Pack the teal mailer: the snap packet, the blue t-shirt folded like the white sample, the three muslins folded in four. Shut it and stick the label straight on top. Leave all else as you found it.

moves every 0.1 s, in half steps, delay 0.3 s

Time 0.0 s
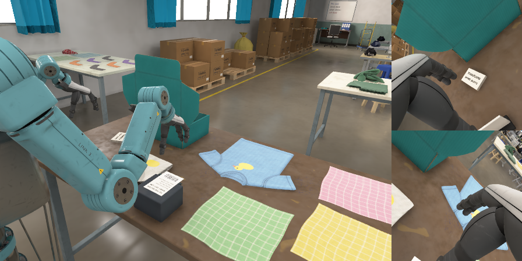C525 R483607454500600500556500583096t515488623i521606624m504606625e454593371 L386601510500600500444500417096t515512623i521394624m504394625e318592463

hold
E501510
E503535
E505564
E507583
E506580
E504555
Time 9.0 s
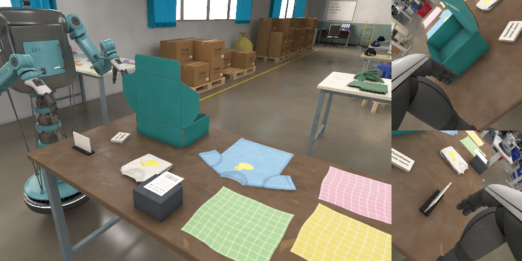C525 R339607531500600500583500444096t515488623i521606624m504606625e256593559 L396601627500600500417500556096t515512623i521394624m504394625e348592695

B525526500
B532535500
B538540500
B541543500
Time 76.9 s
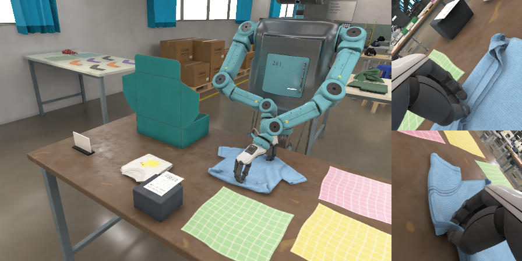C525 R584647504499600496490496401000t516547619i521558623m504557622e537586583 L546645461491599492575512565006t515464623i521443626m504443625e633574504

Rt502523487m501492497 Lt502484495i499510496m500505498
Rt503523487i494480491 Lt501488496
Rt506523487i501477490 Lt501492497i500506498
Rm501491496 L500500500t501495498i500505498
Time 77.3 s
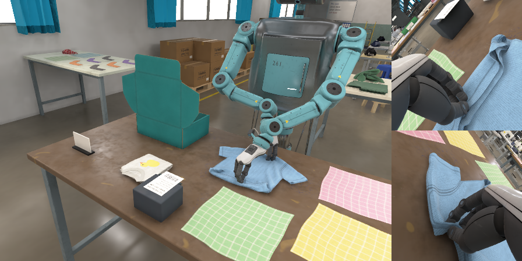C525 R585647504500600496490496401000t515548619i522557624m504556623e537586583 L546645461491599492575512565000t515459622i521448624m504445624e633574504

Rt505525486i499477489m500490496 Lt501498500i500503500m500499501
Lt501501501i500502500
Ri498477488m500490495 Lt501502501i500501500m500498501
Rm501490495 Lm500499501
Lt500502501
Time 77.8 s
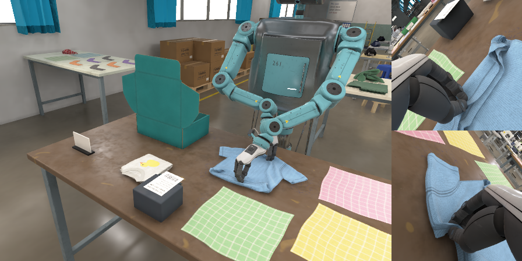C525 R584646504500600496490496401000t515548620i522557625m505556624e537586583 L546645461491599492575512565000t515457622i521448624m504448623e633574504

Ri498476488
Li500500501
Lt500501500
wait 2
R504500509e497498499 L498500497
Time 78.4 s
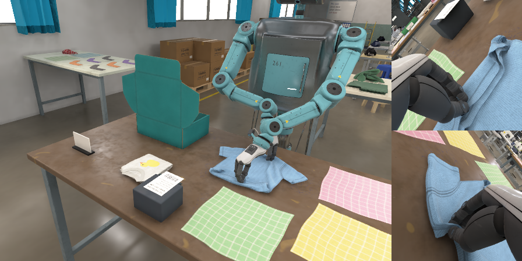C525 R585646504500600496490496401000t515548620i521557625m504555624e537586583 L546645461491599492575512565000t515461624i521448625m504446625e633574504

R511496519e495500503 L496500493
R515492522t505525485 L496500493
R517490522 L496500493
R517490522 L494498492
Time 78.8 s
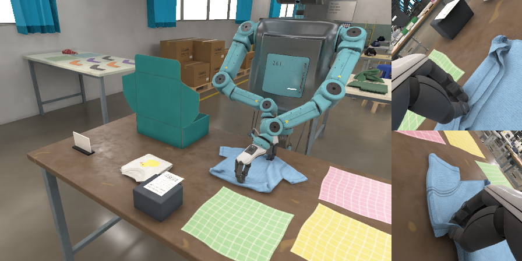C525 R585646506499600496490496401000t515548620i521557625m504555624e537586583 L546645461491599492575512565000t515461624i521448625m504446625e632574504

R515492522 L494500492
R513492523 L496500493
R512492521 L494500494t500502501i500494500m500497501
R509494513
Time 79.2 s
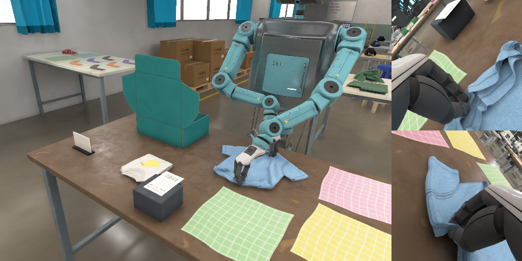C525 R589644510500600496490496401000t515548620i521557625m504555624e536587585 L545645459491599492575512565000t515462624i521448625m504446625e630572504

hold
Li500498500
Lm500499500
R500500500 L502498499t501502500i500498500m500497500
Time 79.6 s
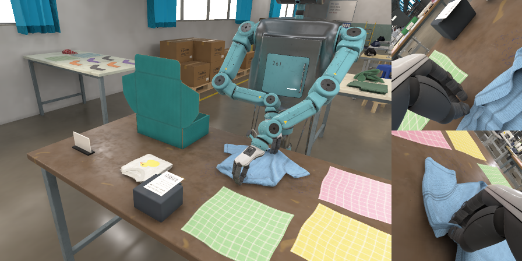C525 R591643514499600496490496401000t515548620i521557625m504555624e537588587 L544645458491599492575512565005t515463624i521444625m504444626e627571506

R504504509497500499500 L512484497502498496500t501508500i500492500m500492500
R508506519496500501500 L524468496506496494500t500512500i500488500m500488500
R510506525494500502500 L531458496507494493500t500510500
R508506526493500500500 L530458499509494492500e542488462
R508506526493500500500 L530458499509496492500e535484466
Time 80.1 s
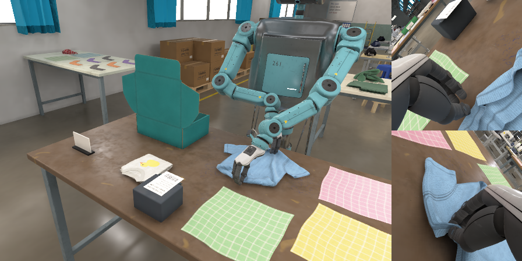C525 R591643514500600496490496401000t515548620i521557625m504555624e537588587 L545644458492599493575511566010t515466625i521440625m504440626e629571504

R508506523496500501500t505525486 L532460498509496492500e534486472
R507502514t503514493i499485493m500496498 L543466492e547492473
Rt501492502i500501499m500508501 L554474487
R500500500498500501500t500475504i500513500m500515501 L562478485
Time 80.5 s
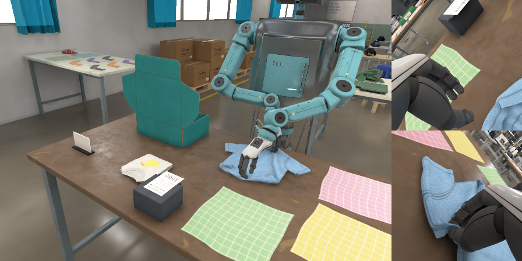C525 R593645520499600491490491401000t515548620i521557625m504555624e536591592 L552635458498600498572503569030t515475625i521431625m504431626e638570496

Rt500472504i500515500m500516501 L559478487
Rt500477503i500514501 L537486494
Rt500491501i500505501m500504501
Rt500498500
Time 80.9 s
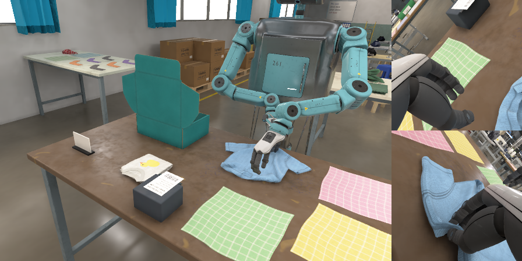C525 R594645521499599490490490401005t515541622i521560624m504562624e537591594 L563629456500600500572500570030t515476625i521430625m504430626e650569491

Rt500501500i500499500
R500500500
hold
hold
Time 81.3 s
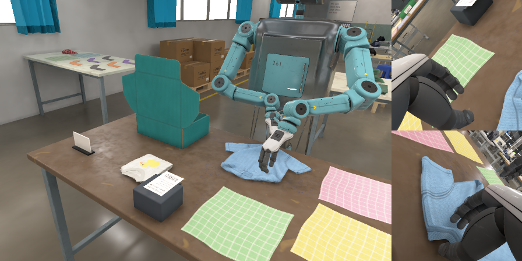C525 R594645521499599489490489401037t515521624i521573626m504572626e537591594 L567627455500600500572500570030t515476625i521430625m504430626e655568489

hold
R499480503e491494494
R497460507e486490493
R497452507e485490496
R489454502502502499500t500498500i500502500m500502500e485490496 L502500499t500502500i500498500m500498500
R463466484502506499500e475484495 L506500498t500505500i500495500m500495500
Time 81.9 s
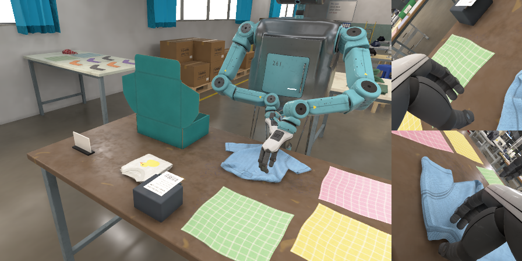C525 R594643522499599489490489401036t515521624i521572625m504572626e536591593 L567627455500600500572500570030t515476625i521430625m504430626e655568489

R430480465503510501500i500502500e465476495 L512498497
R415486456504512499500e461470495 L515496497500498500500
R412486456503512498500e462470494 L516496499
R412488456503512498500 L516498499
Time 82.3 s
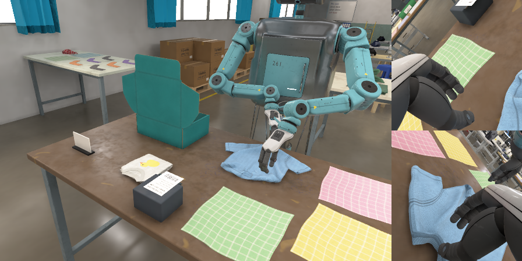C525 R590634521499599490488490401038t515520624i521573625m504574626e532588592 L568627455500600500572500570034t515477625i521428625m504429626e656568489

R412488456504512499500 L513498498500498500500
R414486455504512499500 L515496497
R414486455504512499500 L516496499
R414486455504512499500e477468487 L514498500
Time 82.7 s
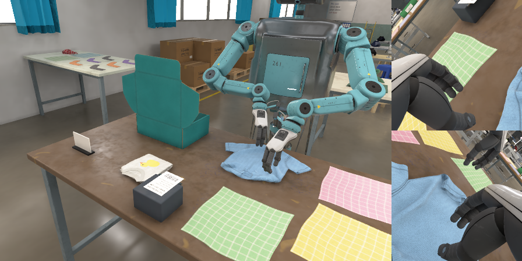C525 R572631512499600493480493402040t515520624i521574625m504574626e524582591 L571626454500600500571500570040t515480625i521425625m504426626e659568489

R412486456503512501500e480468485 L515498497500498500500
R413486457502512499500e484470484 L513496498
R413486457502512499500e488474482 L513496498
R412486456504512499500e492474477 L515496497502498499500
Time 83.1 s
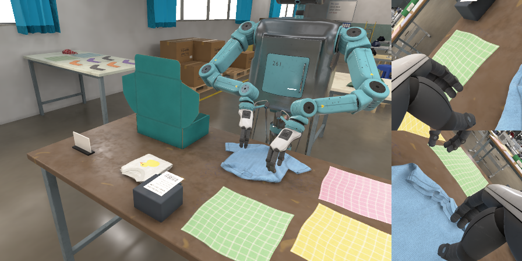C525 R553628503499600497471497404040t515520624i521574625m504574626e519576589 L574626454500600500570500571040t515480625i521425625m504426626e662568488

R419488458504512499500e496476473 L515498497
R450492473 L509498499
R483496492
hold
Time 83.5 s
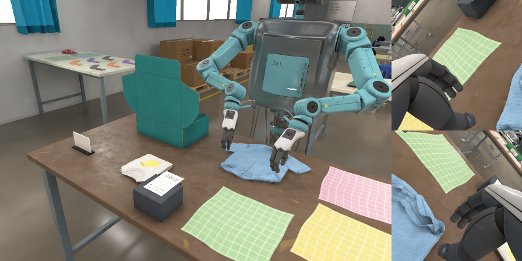C525 R534626493500600499463499407040t515520624i521574625m504574626e516570585 L577625454500600500569500572040t515480625i521425625m504426626e665568488

R500500500
hold
R502502499t500504500i500497500m500496500 L499502503t500496500i500503500m500504500
R507510496t500505499m500497499 L501510519498494501500t500494499i500502499m500502499
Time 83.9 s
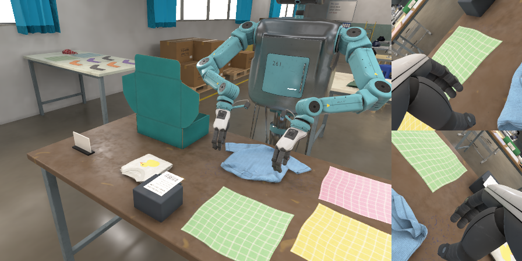C525 R528624490500600500460500408040t515520624i521574625m504574626e516568583 L578625453500600500569500572040t515480625i521425625m504426626e666568487

R513520491t501517497i500490498m500494498 L500520536498488501500t501484497i500509499m500505499
R515526490t500502500i500499500m500498500 L501526545500484500500t500499500i500500501m500501500
R515528490t501510498i500493499m500496499 L500526546500484500500t501492498i500505499m500504499
R515528490t500493501i500503501m500501501 L500528546500484500500t500507501i500499500m500500501
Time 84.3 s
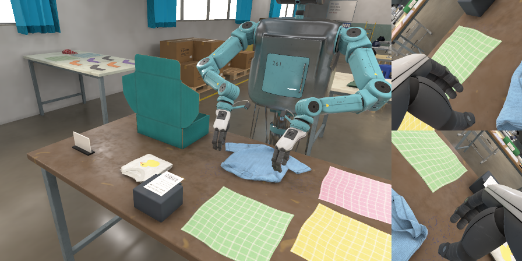C525 R528625490500600500460500408035t515522624i521572625m504572626e517568582 L578625455500600500568500573035t515478624i521427625m504428625e667569488

R515526490t500494501 L501528548502484499500t500505501e494520516
R515526490 L501526545502486499500i500498501m500499501
R513524491 L499524542500486500500
R508516494 L501516526
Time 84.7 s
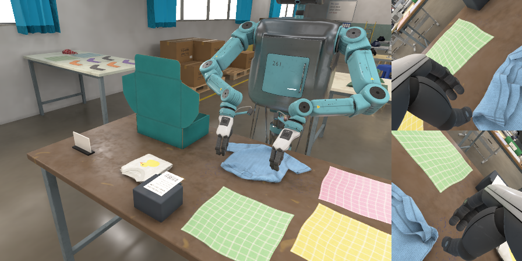C525 R532631487500600500460500408021t516531623i521566625m504568625e521571580 L578631464499600500559501581024t516470623i521432624m504431625e666575492

L501506512
hold
L500500500
hold
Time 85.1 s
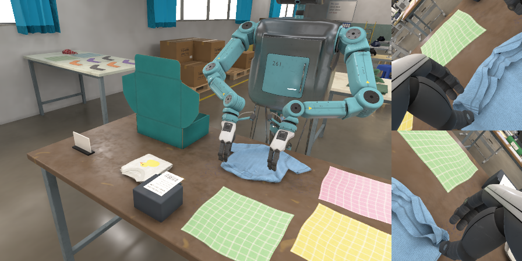C525 R534636486500600500460500408031t515524624i521570625m504570625e524573577 L579636473500600500551500586031t515476624i521430625m504430626e665578496

hold
hold
L501500497
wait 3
R504512499492502503500t500502500i500499500m500499500 L500512500498500501500t500499500i500501500m500501500
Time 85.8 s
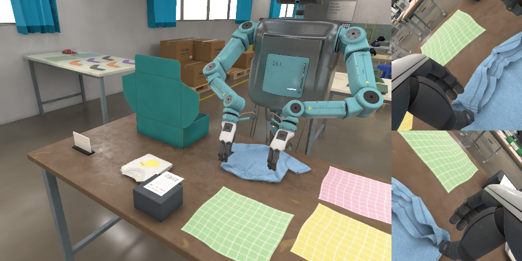C525 R534636486500600500460500408032t515523624i521570625m504570625e524573577 L579636473500600500551500586031t515476624i521430625m504430626e665578496

R509522499486502507500t500509498i500495499m500497499 L500526500497500502500
R513528498484500508500t500503500i500498500m500498500 L498532501496500501500
R512526497483500507500t500507499i500496499m500497499 L497528499496500501500
R506524498t501514497i500491498m500495499 L499524498497500502500
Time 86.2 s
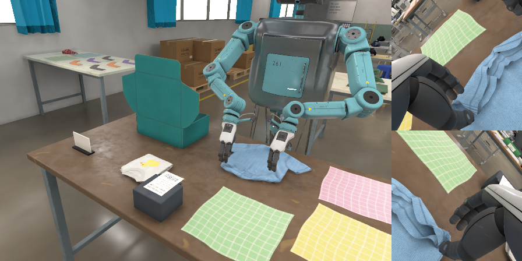C525 R535637485499600496459496409030t515524624i521570625m504569625e525573578 L579637472499600499551501586030t515476624i521430625m504430626e665579496

R500518500497500502500t500498500i500500501m500500501 L500518500
R500514500t500494501i500503501m500501501 L500516500
R501514502t499490502 L500512500
R500508500m500501500 L500508500
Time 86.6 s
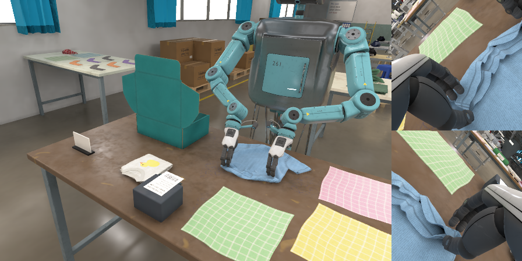C525 R536642485495599487460486410013t516536622i521562624m504565624e528578581 L578643472498600497551504586029t515475624i521431625m504431626e664581498

hold
hold
hold
Rt500501500i500499500m500499500 Lt500499500i500502500m500503499
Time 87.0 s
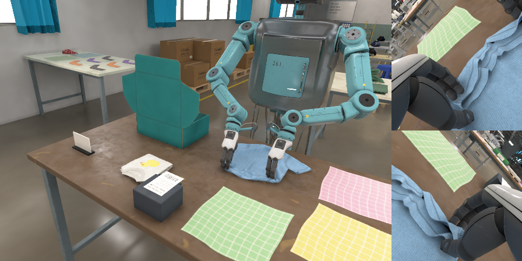C525 R536645485494599487460486410025t515527624i521567625m504567626e529579580 L578645472498600497551504586029t515475624i521431625m504431626e664582499

Rt500505499i500498499m500498499 Lt500496499i500503499
Rt501510498i500494499m500496499 Lt501482495i500512497m500507498
Rt501514496i500492498m500495498 Lt503469489i499519493m501510496
Lt503471488i499519493m501510496
Rt500504499i500497499 Lt502484494i500510497m500507498
Rm500499500 Lt501494499i500506499m500502501
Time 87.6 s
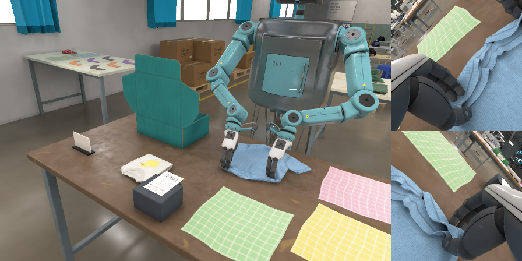C525 R536645485494599487460486410016t516533623i521563624m504564625e529579580 L578645472498600497551504586013t516465622i521438624m504436624e664582499

Rt501506499i500496499m500497500 Lt501496499
Rt501512496i499492498m500495499 Lt501496499i499507498m500501501
Rt503523489i499485494m500491497 Lt501497500i500507499
Rt503524487i499483492m501490496 Lt501496499i500507498m500502500
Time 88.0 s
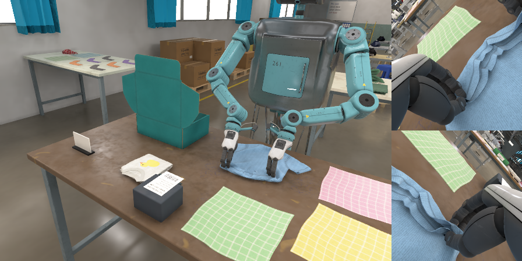C525 R536645485494599487460486410006t516539621i521559623m504561624e529579580 L578645472498600497551504586000t516454619i521443623m504443622e664582499

Rt504526486i499481492m501491496 Lt503485493i499515494m500506498
Rt504527486m501491497 Lt504476486i498521490m500510496
Ri502479491 Lt504475486
Rt505528485i504479491m500491497 Li498521490
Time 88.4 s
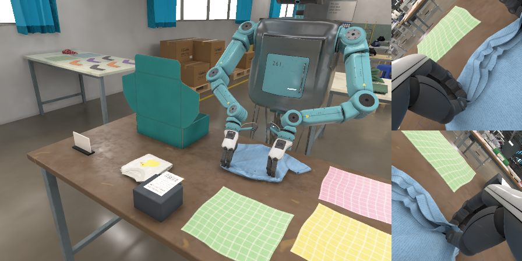C525 R536645485494599487460486410000t516542621i520558623m504557623e529579580 L578645472498600497551504586000t516455620i521444624m504445623e664582499

Rt505529484i504478490m500490495 Lm501505498
Lt505482490i496518491m501507498
Ri503477490m501490495 Lm501508497
hold
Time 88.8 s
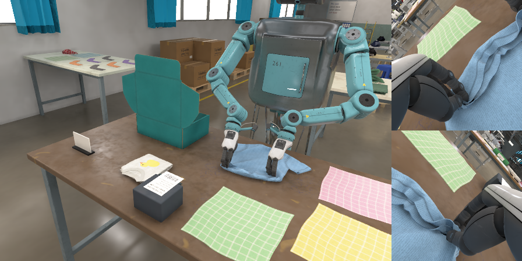C525 R536645485494599487460486409000t514542621i516557624m504556624e529579580 L578645472498600497551504586000t515446616i523450622m504449622e664582499

Rt504530484 Li498513493m501508496
Ri499477489m500490496 Lt505485491
Rt503531483 Li498514493
Ri498476488m500489495 Lm501509496
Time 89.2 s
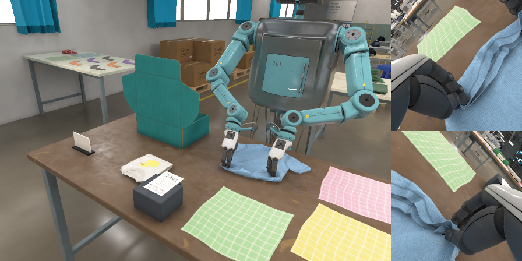C525 R536645485494599487460486410000t517542622i521557625m505555623e529579580 L578645472498600497551504586000t514443616i521454621m504449623e664582499

Rt504532483
R499496498503502498500 L499494496502498499500i498515492
R495488496507504496500t503532482 L499484488502494499500t506484491
R491480494508506494500i498475488m500489494 L500476483502492499500
R488480493511508495500e494478480 L499474481503492498500t506484490m502509495
R489480495513508494500e495476479 L499474481503492498500t506484490i498516491m502510495
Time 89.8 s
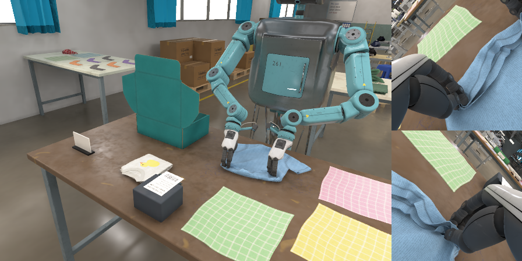C525 R536644484495599489459488410000t517542623i522558625m505555624e529579580 L578644472499600497550503586000t513443616i521454622m503449623e664582499

R489480495513508494500 L500474483503492498500
R493484497509506496500 L501480487502494499500
Rt504532482
Ri500474488 L499498498
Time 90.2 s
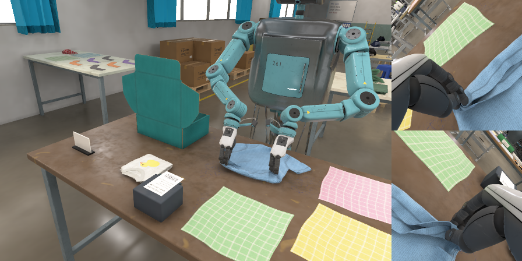C525 R534640484499600497454497411000t516542622i520558625m505555624e528575576 L578639468500600499545501589000t514442617i521453622m504449624e663580497

hold
Rm500488494
Rt504533481
Ri499474487
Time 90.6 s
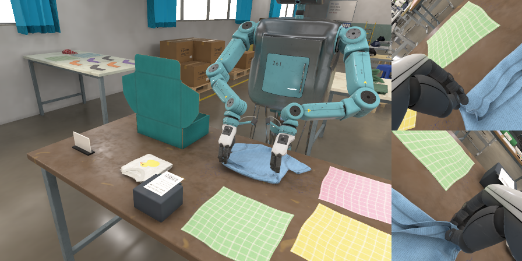C525 R534638484500600500452500412000t516542623i520557625m505555624e528573575 L578637467500600500544500590000t514442617i521454622m504449624e662579496

hold
Lt505487492i498513493m501508495
Rt503534481 L501502502500502500500t503504501i499500499m500497499
L501502502500504500500t501527506i502483504m499485502
L501504502t500535507i502479505m500484502
L501504502500504500500t500535507i503479505m500486502
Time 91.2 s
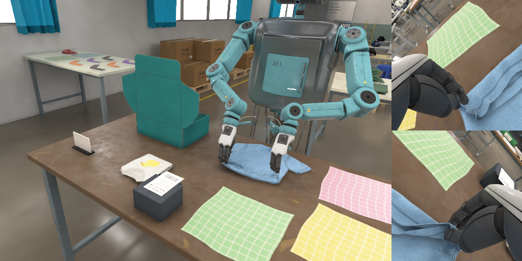C525 R534638483500600500452500412000t517542623i522557625m506554624e528573575 L578637467500600500544500590000t514443617i521454622m503449624e662579496

Rm499488494 Li502482503m501487501
L501502502500504500500i499492500
L501502502
L502504503500504500500t501502501
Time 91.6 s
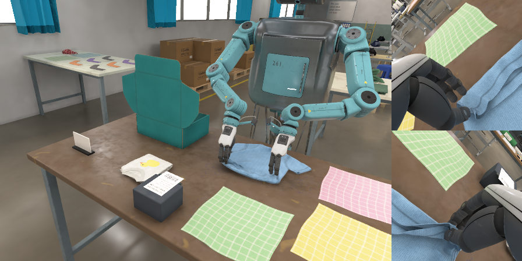C525 R534638484500600500452500412000t517542623i522557625m506554624e528573575 L579638467500600500546500589025t514473623i524433627m503434625e663579496

hold
L499502503500502500500
L501502502500504500500t501500501i499500499
L501504502
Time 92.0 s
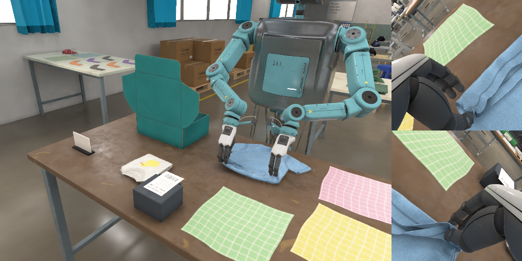C525 R534638483500600500452500412000t517542623i522557625m503553624e528573575 L579638467500600500548500587036t514479623i522427626m504427625e663579496

L501504502500504500500
hold
hold
hold
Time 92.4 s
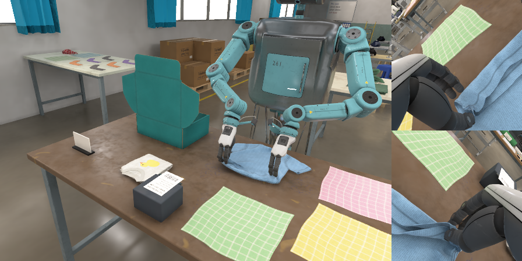C525 R534638483500600500452500412000t517542623i522557625m503553624e528573575 L579639468500600500550500586037t515479624i522428626m504427625e664579496

L496514508495500503500e499504503
L491528516492500506500
L492526513493500504500
L496516505
L500512500
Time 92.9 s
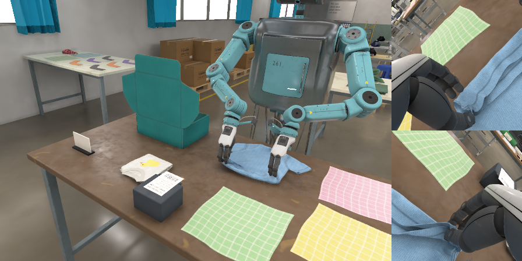C525 R534638483500600500452500412000t517542623i522557625m503553624e528573575 L579640468499600498551502586037t515479624i521427625m504427625e664579496

R499500498 L500512500
L500508500
hold
hold
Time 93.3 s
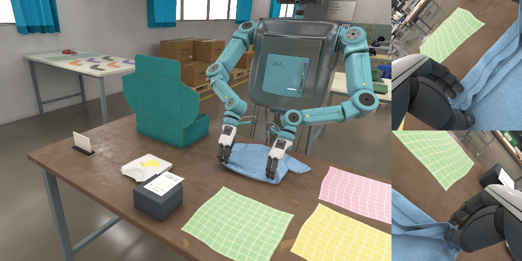C525 R534638483500600500452500412000t517542623i522557625m503553624e528573575 L578644470497600495551505586037t515479624i521427625m504427625e663581498

Lm501500500
hold
Lt501494499i500504499m500502499
Lt501488498i499508499m500504499
Lt501484497i499510498m500505499
Lt501487497i500508498m500505499
Lt500491498i500507499m500505500
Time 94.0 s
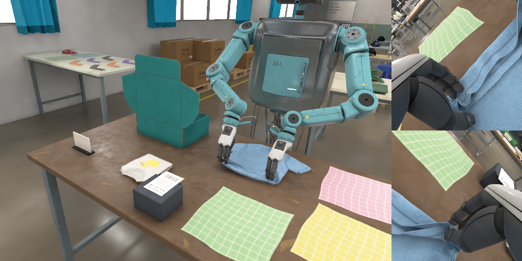C525 R533638483500600500452500412000t517542623i522557625m503553624e528573574 L578645470497600495551505586035t515478624i521428625m504428625e663582499

Lt500495499m500504500
Lt500496500i500504500m500504500
Lt500496499i500504499m500504499
Lt500496499i500504499m500504499
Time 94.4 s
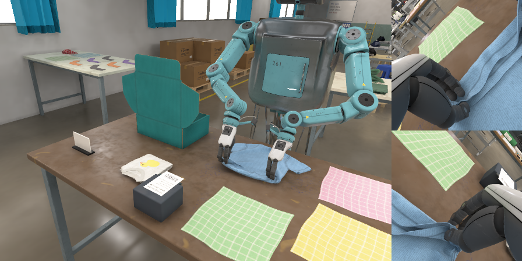C525 R533638483500600500452500412000t517542623i522557625m503553624e528573574 L578645470497600495551505586011t516462621i521439623m504434624e663582499

Lt500496499i500504499m500504499
Lm500503500
Lt500496499i500504499
Lm500502500
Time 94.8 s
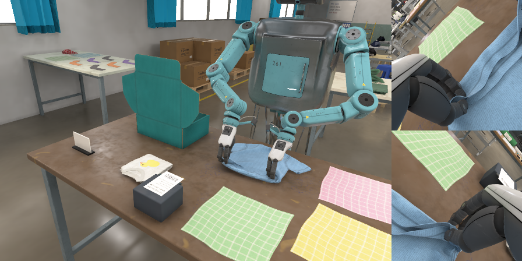C525 R533638483500600500452500412000t517542623i522557625m503553624e528573574 L578645470497600495551505586002t516458621i521443623m504438623e663582499

Lt500495499i500505499m500502500
Lm500502500
Lm500502500
Lt500494498i499506498m500502500
Lm500502500
hold
Lt501493498i500507498
